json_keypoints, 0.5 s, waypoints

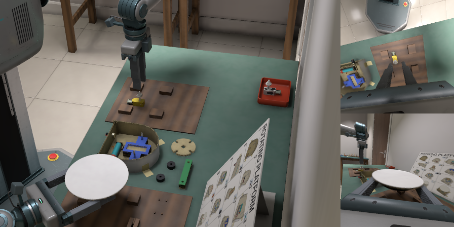R 657 -204 97, 31 95 0, 95 -31 0, 114. L 454 200 87, 2 1 -100, -33 94 0, 33. Base. Camera 1410 -852 1093, -48 61 -63, 79 61 -2
{"right": {"points": [619.9, -317.9, 96.5, 593.1, -183.1, 96.7, 720.7, -224.5, 97.0]}, "left": {"points": [452.0, 199.1, 206.9, 445.2, 225.2, 87.0, 462.8, 175.1, 86.8]}, "base": [0.0, 0.0, 0.000]}

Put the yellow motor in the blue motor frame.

{"right": {"points": [619.9, -318.3, 96.8, 594.2, -183.8, 97.2, 719.4, -224.3, 97.2]}, "left": {"points": [438.8, 185.8, 196.7, 430.1, 210.8, 76.7, 447.7, 160.7, 76.7]}}
